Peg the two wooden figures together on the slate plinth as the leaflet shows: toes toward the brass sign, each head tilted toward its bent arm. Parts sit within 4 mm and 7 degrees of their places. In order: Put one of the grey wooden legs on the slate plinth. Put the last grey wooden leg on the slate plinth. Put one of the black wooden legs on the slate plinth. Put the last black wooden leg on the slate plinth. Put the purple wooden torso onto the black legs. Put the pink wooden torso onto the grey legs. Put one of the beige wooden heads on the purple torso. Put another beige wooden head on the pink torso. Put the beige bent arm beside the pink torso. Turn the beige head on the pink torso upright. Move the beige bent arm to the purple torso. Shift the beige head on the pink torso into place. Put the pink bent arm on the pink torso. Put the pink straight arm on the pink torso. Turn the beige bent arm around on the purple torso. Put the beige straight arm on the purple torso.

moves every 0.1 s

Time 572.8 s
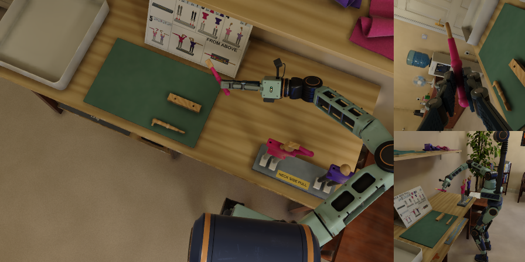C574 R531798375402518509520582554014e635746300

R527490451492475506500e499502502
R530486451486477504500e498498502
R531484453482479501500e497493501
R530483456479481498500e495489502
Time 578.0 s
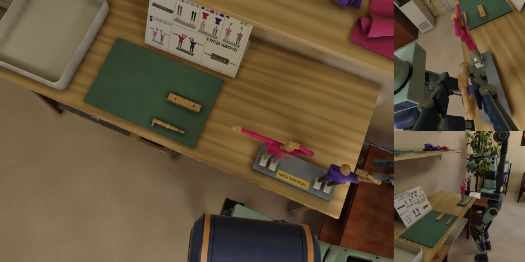C574 R641770296421559517535520592031e639717222

R542508475518503484500e489504465
R522511485512502489500
R503513496506501495500
R496509502502500498500
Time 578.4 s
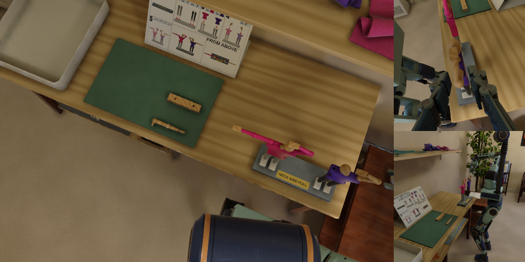C574 R649775291430566529538500592031e635719211

hold
hold
hold
R491509501499501501500
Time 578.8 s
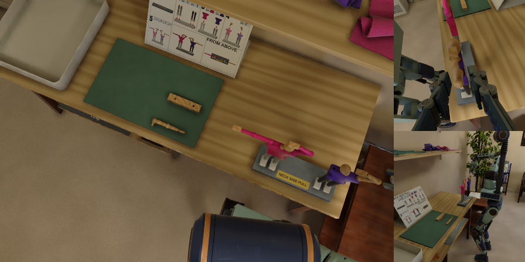C574 R649775291431566529539500592031e635718210

R481518502498502502500
R479520503
R483516505500501500500
R490509504
